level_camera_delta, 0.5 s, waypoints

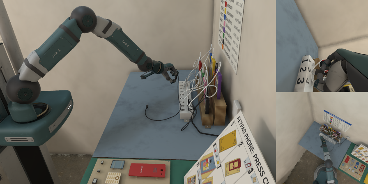R 156 519 1095, 58 82 -5, 47 -28 84, 4, tips 19 33 107, 19 58 108, 6 45 63. Base. Camera 606, -5 46 89, 99 11 0

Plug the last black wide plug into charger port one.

R523495541473476476496t501520488i503481487m500500501 B500500500
